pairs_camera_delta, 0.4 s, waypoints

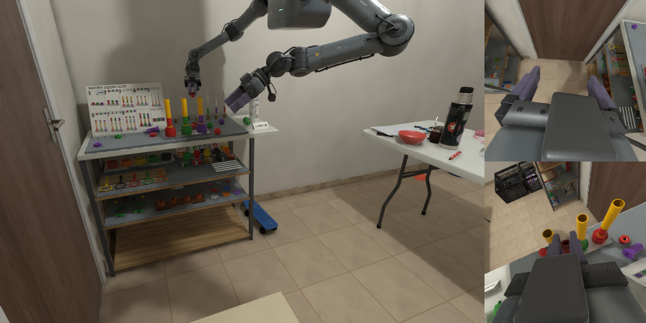R -284 -394 1515, 7 82 -57, -100 4 -7, 20. L -38 -200 939, -76 65 9, -24 -40 89, 94. Base. Camera 1326, 0 -91 -41

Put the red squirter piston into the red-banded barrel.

R: position x=-71 y=-22 z=-64 rotation rx=-19.1 ry=+13.5 rz=+7.8 grip=-20 | L: position x=+0 y=+0 z=+0 | base forward=+0 left=+0 turn_left=+0.0
